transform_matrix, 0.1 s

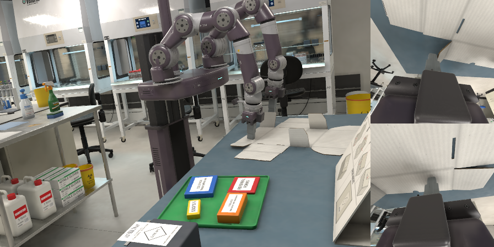R 354 -59 17, -22 10 -97, 2 -99 -11, 0. L 346 168 66, -22 2 -98, 3 -100 -3, 0. Base. Camera 1085 -1358 461, -62 75 -23, 78 60 -14
right matrix: 0.976 0.018 -0.218 0.354 0.040 -0.994 0.099 -0.059 -0.215 -0.105 -0.971 0.017; gripper: 0.000
left matrix: 0.976 0.034 -0.216 0.346 0.038 -0.999 0.018 0.168 -0.215 -0.026 -0.976 0.066; gripper: 0.000
base: 0.000 0.000 0.000

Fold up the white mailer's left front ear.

right matrix: 0.975 0.018 -0.222 0.353 0.041 -0.994 0.099 -0.059 -0.218 -0.106 -0.970 0.010
left matrix: 0.975 0.034 -0.220 0.347 0.028 -0.999 -0.028 0.142 -0.221 0.022 -0.975 0.074; gripper: 0.001
